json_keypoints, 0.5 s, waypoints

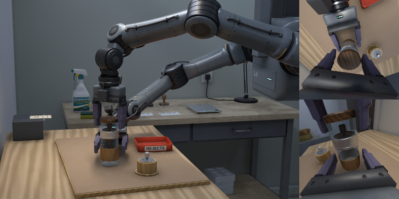R 621 74 1116, 13 98 -18, 99 -13 0, 78. L 622 81 1201, 0 0 -100, -85 53 0, 78. Base. Camera 660 1487 1544, -12 -98 -19, -99 12 1
{"right": {"points": [604.9, -43.0, 1137.1, 572.3, 80.6, 1115.8, 669.4, 67.4, 1116.0]}, "left": {"points": [622.1, 80.6, 1320.7, 580.1, 106.5, 1200.8, 663.4, 54.9, 1200.5]}, "base": [0.0, 0.0, 0.000]}

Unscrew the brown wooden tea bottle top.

{"right": {"points": [606.7, -30.8, 1133.9, 574.3, 92.9, 1112.3, 671.4, 79.5, 1112.6]}, "left": {"points": [622.2, 81.1, 1306.8, 586.2, 114.4, 1186.9, 658.3, 48.1, 1186.8]}, "base": [-0.1, 0.1, 0.000]}
